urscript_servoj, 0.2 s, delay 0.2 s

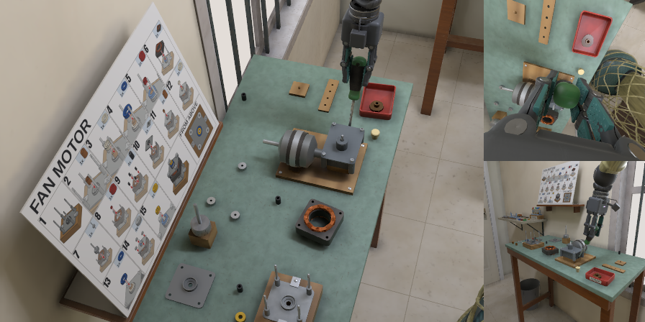R joints 124 52 43 117 -70 -56 -41, 650 -239 186, -1 20 -98, -100 -1 1, 32. Torso joints 718. Camera 446 786 1278, 27 -53 -80, -93 -34 -9
servoj([2.1620, 0.9104, 0.7517, 2.0401, -1.2299, -0.9745, -0.7207])
rq_move(183)
set_torso([0.718])

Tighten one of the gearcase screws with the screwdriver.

servoj([2.1081, 1.0069, 0.8095, 2.0259, -1.0979, -0.8945, -0.8654])
rq_move(209)
